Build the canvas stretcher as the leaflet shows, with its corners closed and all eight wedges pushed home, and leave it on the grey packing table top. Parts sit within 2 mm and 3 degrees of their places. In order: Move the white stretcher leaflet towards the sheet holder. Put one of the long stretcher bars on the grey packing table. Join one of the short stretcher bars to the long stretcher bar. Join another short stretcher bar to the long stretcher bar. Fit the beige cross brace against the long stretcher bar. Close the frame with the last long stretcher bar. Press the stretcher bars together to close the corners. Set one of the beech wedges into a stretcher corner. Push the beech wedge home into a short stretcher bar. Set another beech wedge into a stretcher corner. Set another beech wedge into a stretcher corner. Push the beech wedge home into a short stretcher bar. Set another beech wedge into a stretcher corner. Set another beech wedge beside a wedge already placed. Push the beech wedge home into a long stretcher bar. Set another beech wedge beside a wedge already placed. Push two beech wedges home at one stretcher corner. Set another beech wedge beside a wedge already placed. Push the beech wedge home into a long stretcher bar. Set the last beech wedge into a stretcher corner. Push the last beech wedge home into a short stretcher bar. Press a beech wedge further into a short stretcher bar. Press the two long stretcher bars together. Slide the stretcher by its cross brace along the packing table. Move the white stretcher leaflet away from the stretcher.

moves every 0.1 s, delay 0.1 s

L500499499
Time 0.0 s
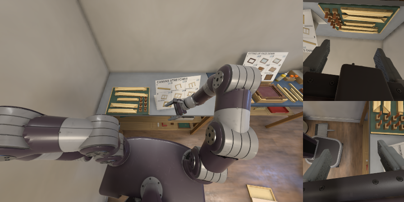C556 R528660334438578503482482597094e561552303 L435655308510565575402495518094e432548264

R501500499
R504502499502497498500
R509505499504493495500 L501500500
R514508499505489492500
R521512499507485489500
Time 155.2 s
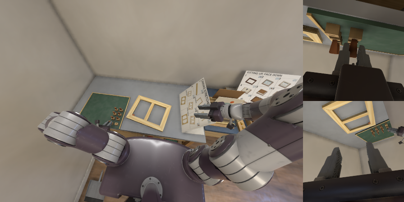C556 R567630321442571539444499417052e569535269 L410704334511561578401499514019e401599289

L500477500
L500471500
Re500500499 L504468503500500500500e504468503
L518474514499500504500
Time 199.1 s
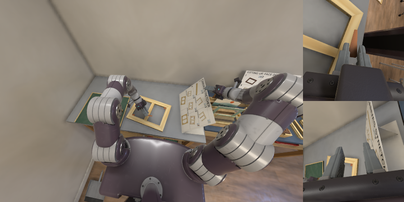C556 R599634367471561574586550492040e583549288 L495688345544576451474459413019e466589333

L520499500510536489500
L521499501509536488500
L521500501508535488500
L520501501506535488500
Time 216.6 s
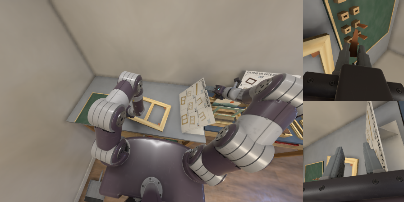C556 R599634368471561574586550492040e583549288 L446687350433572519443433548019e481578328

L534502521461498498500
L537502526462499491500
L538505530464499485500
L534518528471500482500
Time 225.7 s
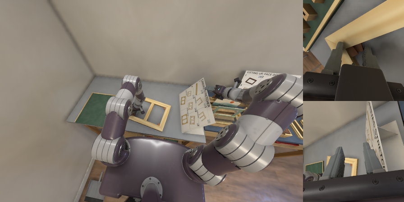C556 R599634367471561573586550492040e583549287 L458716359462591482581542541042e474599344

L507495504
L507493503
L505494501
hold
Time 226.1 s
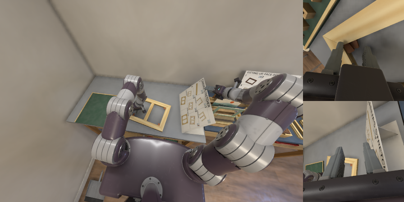C556 R599634367471561574586550492040e583549287 L461714360462591482581542541042e476598343

hold
hold
L499490499500500500540
L499482499502499500540
L497484497509492500540
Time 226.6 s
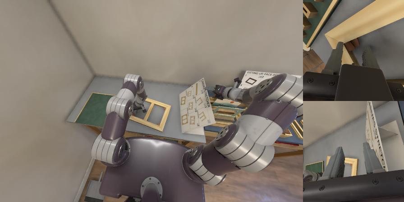C556 R599634367471561573586550492040e583549287 L461710360462591483581542542042e476594343

L495491494515485500540
L495496492519481498540
L495499492520478496540
L495500490519476493527
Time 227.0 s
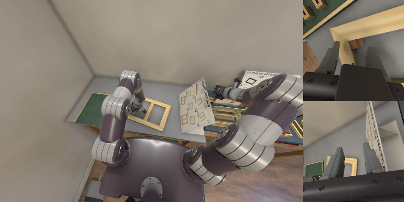C556 R599634367471561573586550492040e583549287 L459708358467594498566524571083e473587339

L496501490517476491500
L497501490513478491500
L497502491509481492500
L497508494504488495500
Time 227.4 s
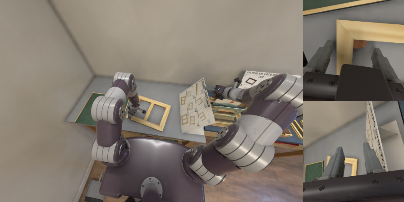C556 R599634367471561573586550492040e583549288 L458708354479597508540501591084e467585332

L499513497501495498500
L499509499
hold
hold
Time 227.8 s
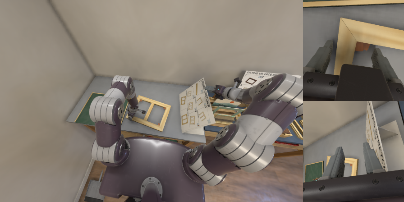C556 R599634367471561573586550492040e583549287 L457712354480598508536500593084e466588332

hold
L500502499
L500505500
L500507500500500499500
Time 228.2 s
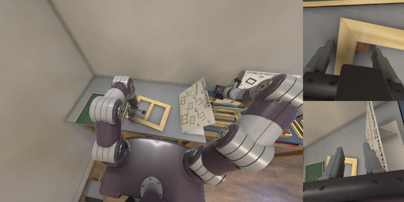C556 R599634367471561574586550492040e583549288 L458713354480598508536500593084e467590332

L499507500
L499507499
L500507499
L500505499
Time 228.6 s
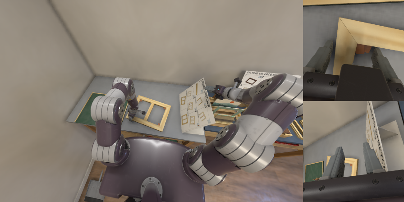C556 R599634367471561574586550492040e583549287 L458717354481598508536500593084e466593333

L499504499
hold
hold
hold
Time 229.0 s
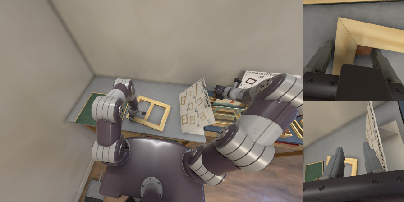C556 R599634367471561573586550492040e583549287 L457718354481598508536500593084e466594333

L500499499501500500489
hold
hold
hold
hold
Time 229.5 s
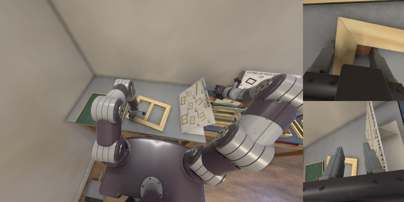C556 R599634367471561573586550492040e583549287 L458718354481598509536499593073e466594332

hold
L499499499500500499484
L499499498
L499500497500500500500
L498500497
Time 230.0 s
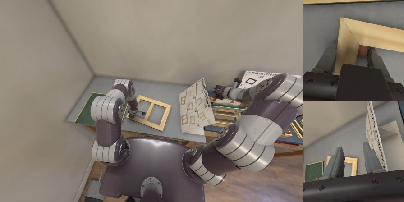C556 R599634367471561573586550492040e583549287 L458718354481598509537499593063e466594332

L498500497
hold
hold
L499500498
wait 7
L499500498500500500511
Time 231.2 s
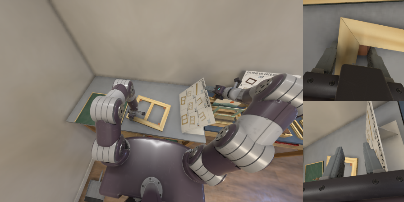C556 R599634367471561573586550492040e583549287 L457718353481598509536499593063e466594332

hold
hold
hold
L499498500
L499495499
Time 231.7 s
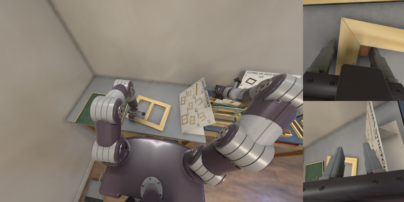C556 R599634367471561574586550492040e583549288 L457718353481598509536499593074e466594332

L500491499
L500486499
L499484499
L499490499
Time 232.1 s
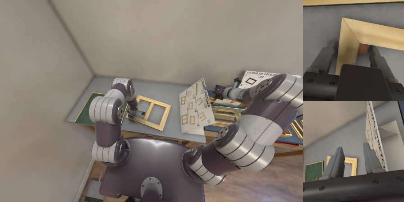C556 R599634367471561573586550492040e583549287 L457714353481598509537499593074e466589331

hold
hold
hold
L499498499
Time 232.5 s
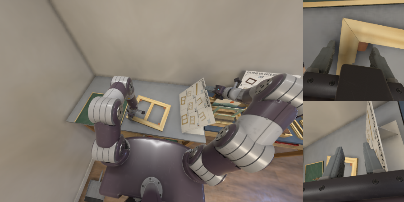C556 R599634367471561573586550492040e583549287 L457712353481598509536499593074e466588331

L499493499
L499487499
L500481498
L498477498500498500500
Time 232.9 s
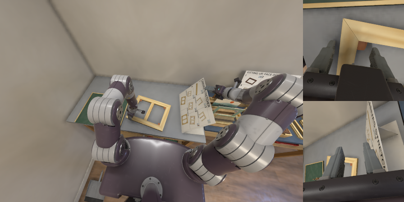C556 R599634367471561573586550492040e583549287 L457708353481598509536499593074e466583330

L491475499504492502500
L483476499509484503460
L477485498515477502460
L473494497518473501465
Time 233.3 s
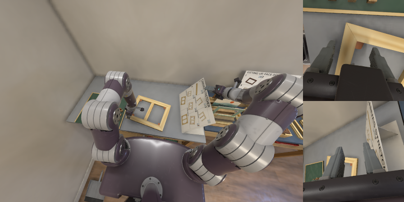C556 R599634367471561573586550492040e583549287 L452698353477596515521490597051e462577320

L474499498519475499500
Re500499501 L477499499518478497500e488513465
L479499500518480495500e489507480
L480499500519481493500e487503492
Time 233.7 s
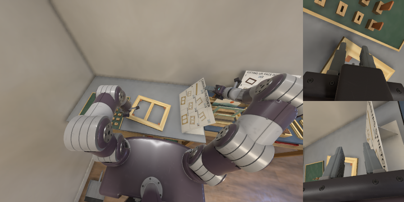C556 R599634368471561574586550492040e584549288 L442697353472591531485464592032e458581307

L481499500519482491500e485502497
L480498500520482487500e481502498
L479498499522480483500e476503498
L480498499522480479500e469505500
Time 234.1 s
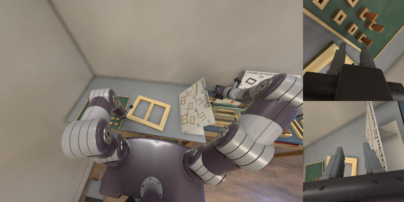C556 R599634368471561573586550492040e583549288 L432697353475584548454446570032e449582306

Re501500501 L480498499520482476500e462507505
Re500501500 L481498499518484473500e455508506
L482498499517485471500e453511499
L482497499514486469500e455512492
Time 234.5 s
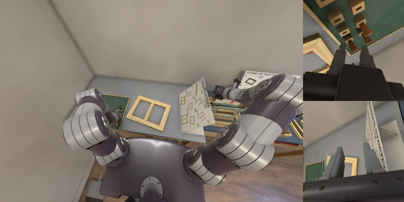C556 R599635368471561573586550492040e583550288 L423697353489574566420454538032e431586307

L481497499512488468500
L484500498509491472500
L489504498505494478500e467515497
L492507499503496484500
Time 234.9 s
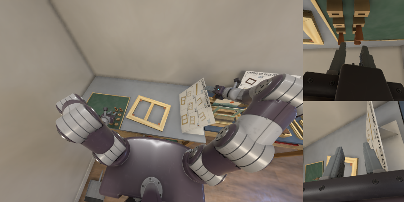C556 R599635368471561573586550492040e584550288 L416697353507564577402489518032e415592304

Re500501500 L496512499502497491500e473517509
L499515499501499497500
L500509499
hold
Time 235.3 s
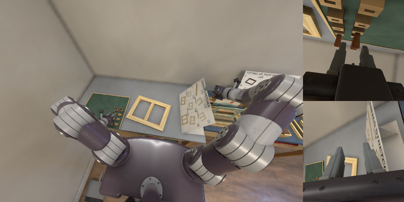C556 R599635368471561573586550492040e584550288 L415703352513561578401501515032e407599306

hold
L501499499
hold
hold
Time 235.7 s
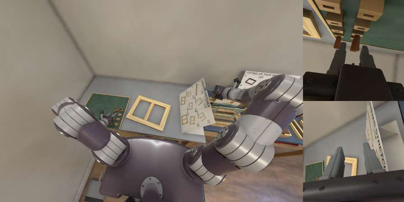C556 R599635368471561573586550492040e584550288 L414703352512561578401500515032e407599306

L501500500
hold
hold
L500499499
L499501501
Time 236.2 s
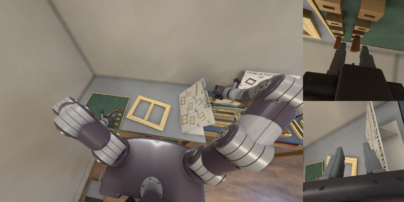C556 R599635368471561573586550492040e584550288 L415703353512561578401500515032e407599306

L499503504
L499505507
L498506508500499500500e499506509
L498505506e498506508
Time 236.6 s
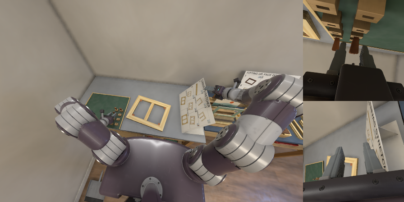C556 R599635368471561574586550492040e584550288 L414706356512561578401500515032e407601309

L499503504e500503505
Le501501502
hold
L500499499500500501469
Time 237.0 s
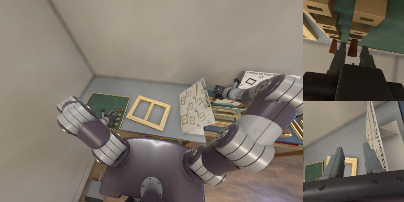C556 R599635368471561573586550492040e584550288 L414706357512561578401500514032e407602310

hold
L500499499500500500500
L500499499
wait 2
L500493499
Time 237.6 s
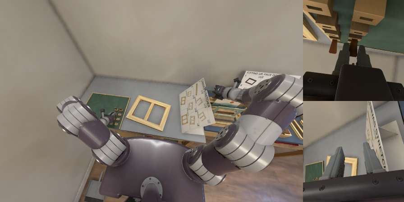C556 R599635368471561573586550492040e584550288 L414706357511561578401500514019e408602310

L500487499
Re500501500 L500482499e498483502
Re500502500 L501477499e497479502
Re500502499 L501471499e500473500
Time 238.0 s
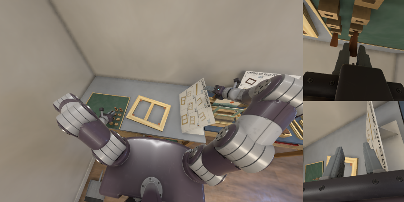C556 R599635368471561573586550492040e584550288 L414699357511561578401500514019e407595310

Re499502499 L502468499501502502500e504469499
Re499502499 L512474496501507513500e514473502
L522483494500512525500
L528491494499514531500
